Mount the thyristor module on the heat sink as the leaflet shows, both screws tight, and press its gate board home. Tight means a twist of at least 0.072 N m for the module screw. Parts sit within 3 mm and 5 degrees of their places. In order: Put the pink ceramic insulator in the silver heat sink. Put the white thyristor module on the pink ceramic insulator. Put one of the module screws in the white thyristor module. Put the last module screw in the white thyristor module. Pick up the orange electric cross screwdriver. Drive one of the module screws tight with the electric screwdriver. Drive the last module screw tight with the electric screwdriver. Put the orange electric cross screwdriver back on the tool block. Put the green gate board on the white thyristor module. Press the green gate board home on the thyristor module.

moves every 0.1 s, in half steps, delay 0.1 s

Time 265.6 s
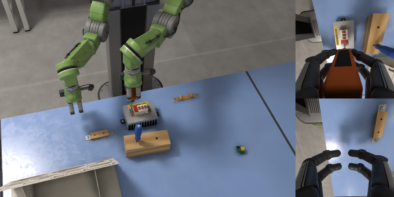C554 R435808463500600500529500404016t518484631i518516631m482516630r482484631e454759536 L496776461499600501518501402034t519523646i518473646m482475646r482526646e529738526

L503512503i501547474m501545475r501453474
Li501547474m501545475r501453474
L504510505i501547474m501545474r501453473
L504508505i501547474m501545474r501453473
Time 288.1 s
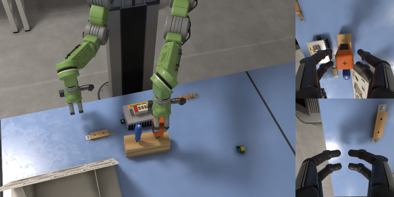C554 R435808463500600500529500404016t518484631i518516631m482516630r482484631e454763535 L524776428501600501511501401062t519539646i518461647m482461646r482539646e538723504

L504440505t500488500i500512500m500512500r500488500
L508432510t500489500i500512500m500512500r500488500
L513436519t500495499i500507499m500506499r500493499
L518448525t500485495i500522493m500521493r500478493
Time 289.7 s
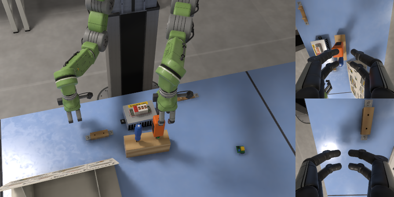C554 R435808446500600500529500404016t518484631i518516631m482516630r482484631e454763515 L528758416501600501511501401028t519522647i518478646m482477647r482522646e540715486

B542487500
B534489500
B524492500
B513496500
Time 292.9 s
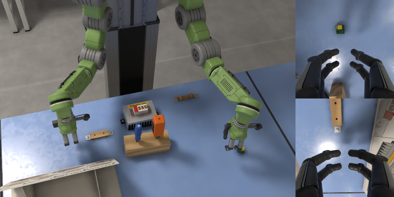C554 R434808426500600500529500404016t518484631i518516631m482516630r482484631e454763498 L604803422500600501500501400028t519522647i518478646m482477647r482522646e572743492

L550526520
L540522515
L532516512500502500500
L516508509
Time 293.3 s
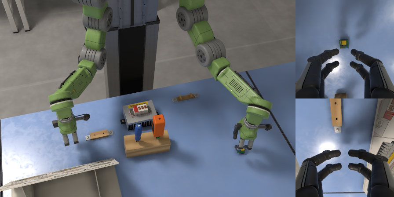C554 R434808426500600500529500404016t518484631i518516631m482516630r482484631e454763498 L614808426500600500499500400028t519522647i518478646m482477647r482522646e576743493

L504502505499500498500
L499498503
hold
hold
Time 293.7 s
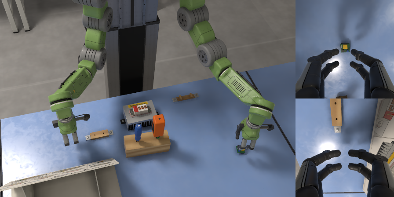C554 R434808426500600500529500404016t518484631i518516631m482516630r482484631e454763498 L616809427500600500498500400028t519522647i518478646m482477647r482522646e577743493

hold
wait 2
L498500501
hold
L498498501
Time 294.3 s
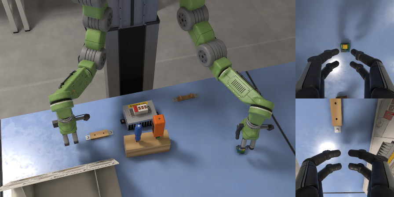C554 R434808426500600500529500404016t518484631i518516631m482516630r482484631e454763498 L616809426500600500498500400028t519522647i518478646m482477647r482522646e576743493

hold
hold
L498518501500492500500
L496538499500486500500
L496540499500490500500
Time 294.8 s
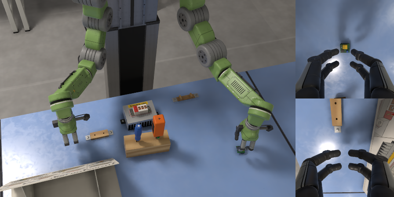C554 R434808426500600500529500404016t518484631i518516631m482516630r482484631e454763498 L616812426500600500502500400028t519522647i518478646m482477647r482522646e576744493

L498536501500494500500
L498532501
L499526503
L499514503
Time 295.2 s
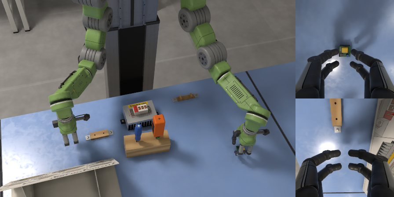C554 R434808426500600500529500404016t518484631i518516631m482516630r482484631e454763498 L615820426500600501506501400028t519522647i518478646m482477647r482522646e577745491

hold
hold
hold
Lt500494500i500504500m500505500r500496500
hold
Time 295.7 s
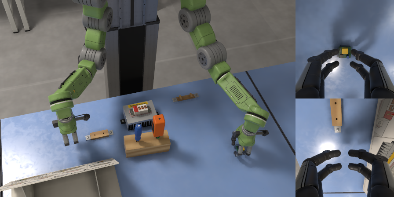C554 R434808426500600500529500404016t518484631i518516631m482516630r482484631e454763498 L615822426500600500506500400026t519521647i518479646m482478647r482522646e577746491

Lt500494500i500504500m500505500r500496500
Lt500494500i500504500m500505500r500496500
Lt500495500i500504500m500505500r500496500
Lt500494500i500504500m500505500r500496500
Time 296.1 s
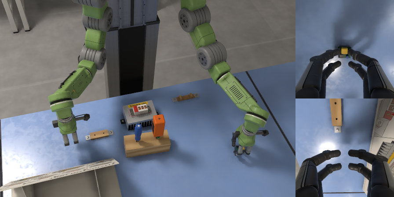C554 R434808426500600500529500404016t518484631i518516631m482516630r482484631e454763498 L615822426500600500506500400014t519513647i518483647m482485647r482516646e577746491

Lt500499500i500499500m500505500r500496501
Lm500505500r500496500
Lm500505500r500495500
Li500501500m500506500r500495500
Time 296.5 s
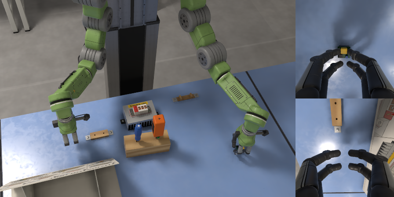C554 R434808426500600500529500404016t518484631i518516631m482516630r482484631e454763498 L615822426500600500506500400015t519513647i518482647m482490647r482512647e577746491

Lm500506500r500495500
Lr500495500
Lt500497499i500503499m500503499r500497499
Lt500492497i500509497m500509495r500492496
Lt500488495i500515494m500515492r500486493
Lt500488495i500517493m500516491r500484492
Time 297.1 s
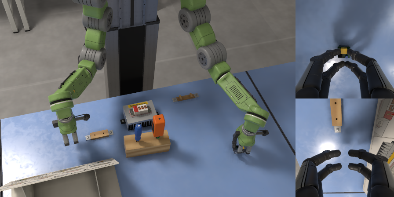C554 R434808426500600500529500404016t518484631i518516631m482516630r482484631e454763498 L615822426500600500506500400012t519511647i518483647m482496646r482507646e577746491

Li500518493
hold
hold
L497466499
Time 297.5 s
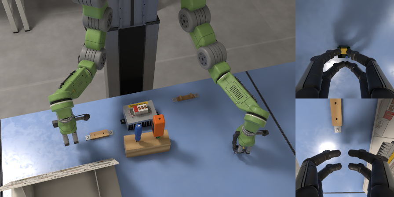C554 R434808426500600500529500404016t518484631i518516631m482516630r482484631e454763498 L615822426500600500506500400011t519510647i518484646m482496646r482507646e577746491

L493436492
L477422472500498500500
L459422453500496500500
L449422438500496500500
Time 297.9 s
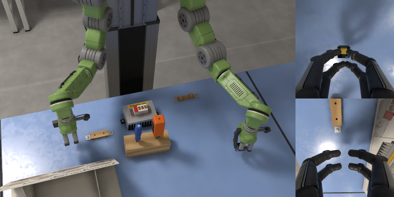C554 R434808426500600500529500404016t518484631i518516631m482516630r482484631e454763498 L613811423500600500507500400011t519510647i518484646m482496646r482507646e576743491

L446436445500496500500
L455484499500496500500
L463532556501496502500
L457550586501496502500
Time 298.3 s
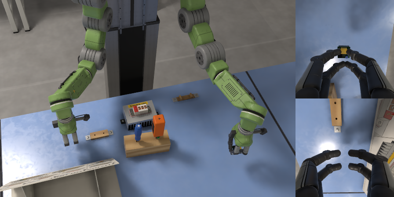C554 R434808425500600500529500404016t518484631i518516631m482516630r482484631e454763498 L603800414501600500510500400011t519510647i518484646m482496646r482507646e572739486

L443542589500494500500
L429530579500494500500
L417522569501496502500
L409512561503496501500
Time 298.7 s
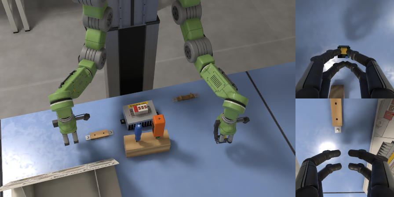C554 R434808426500600500529500404016t518484631i518516631m482516630r482484631e454763498 L591808432501600499514499401011t519510647i518484646m482496646r482507646e563751504

L405504554503494501500
L401496549501494502500
L397490544501496502500
R501498502 L395484539501496502500
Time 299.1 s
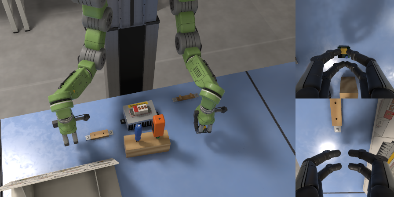C554 R434808425500600500529500404016t518484631i518516631m482516630r482484631e454763498 L570810444501600499518499402011t519510647i518484646m482496646r482507646e554755519

L396482536501494502500
L395480532
L394480530503496501500
L394476526503494501500
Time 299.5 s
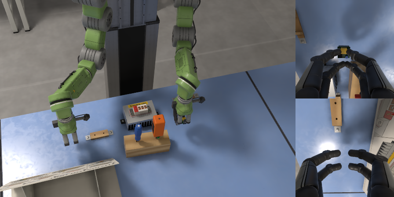C554 R434808426500600500529500404016t518484631i518516631m482516630r482484631e454763498 L547806451501600499521499402011t519510647i518484646m482496646r482507646e550755528

L395470521501494502500
L394468520
L394468518501496502500
L400468518501496502500
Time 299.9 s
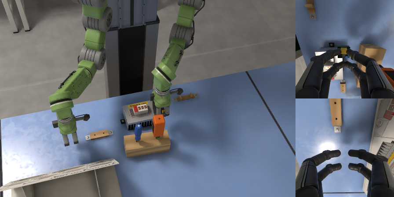C554 R434808425500600500529500404016t518484631i518516631m482516630r482484631e454763498 L524800456501600500525499403011t519510647i518484646m482496646r482507646e548754528

L406470515501496504500
L416476516501496504500
L430482513
L448494510
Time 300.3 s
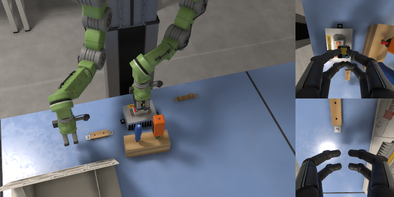C554 R434808425500600500529500404016t518484631i518516631m482516630r482484631e454763498 L504794459501600500528500404011t519510647i518484646m482496646r482507646e543752522

L467508508501498502500
L484514504
L496514501
L501508502498500501500
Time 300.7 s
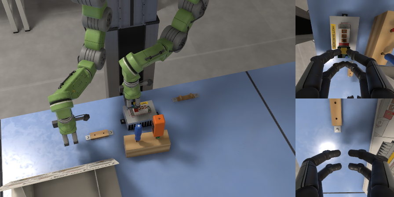C554 R434808425500600500529500404016t518484631i518516631m482516630r482484631e454763498 L496795461501600501529500404011t519510647i518484646m482496646r482507646e539753520

hold
hold
hold
hold
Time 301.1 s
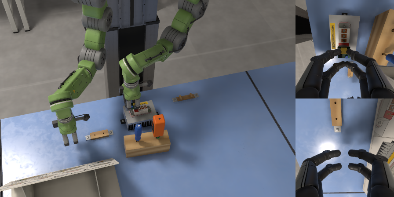C554 R434808425500600500529500404016t518484631i518516631m482516630r482484631e454763498 L496796460500600500529500404011t519510647i518484646m482496646r482507646e540754520

hold
hold
L503500503
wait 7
L501500504
L501502504
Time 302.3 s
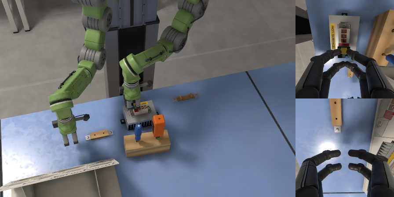C554 R434808425500600500529500404016t518484631i518516631m482516630r482484631e454763498 L496796460500600500529500404011t519510647i518484646m482496646r482507646e540754521

L501504504
L501504502
L501504502
L501506504
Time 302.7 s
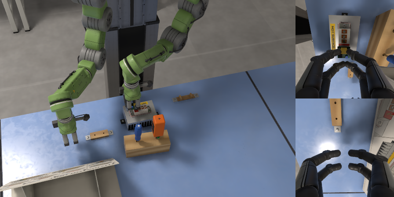C554 R434808425500600500529500404016t518484631i518516631m482516630r482484631e454763498 L496797461500600500529500404011t519510647i518484646m482496646r482507646e540754521

L503508503
L503508501
L501508502
hold
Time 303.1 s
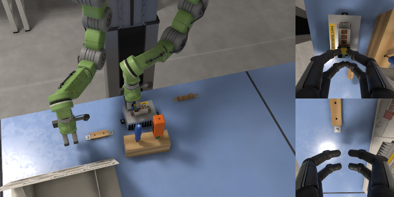C554 R434808425500600500529500404016t518484631i518516631m482516630r482484631e454763498 L496799461500600500529500404011t519510647i518484646m482496646r482507646e540755521

hold
L501504502
L501510502
L501514504
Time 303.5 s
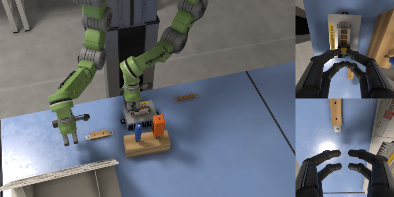C554 R434808425500600500529500404016t518484631i518516631m482516630r482484631e454763498 L496800461500600500529500404011t519510646i518484646m482496646r482507646e540755521

L501518504
L501520502
L501522502
L501524504
